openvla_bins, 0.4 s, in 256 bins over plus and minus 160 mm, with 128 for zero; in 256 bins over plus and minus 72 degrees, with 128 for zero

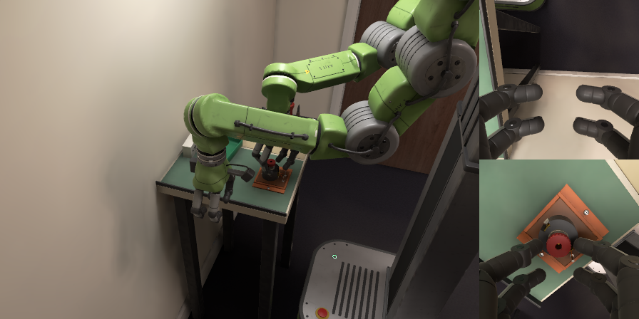R 95 14 1070, 1 77 64, 89 -30 35, 31, tips 18 -24 146, 18 23 146, -18 24 146, -18 -23 146. L -56 112 898, 0 77 64, -31 61 -73, 31, tips 18 23 131, 18 -23 131, -18 -22 130, -18 23 130. Base. Camera 761, 0 -77 -64

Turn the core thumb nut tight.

134 121 136 127 59 71 63 128 128 128 128 128 128 128 128 128 128 128 128 128 128 128 128 128 128 61 128 128 128 128 128 128 128 128 128 128 128 128 128 128 128
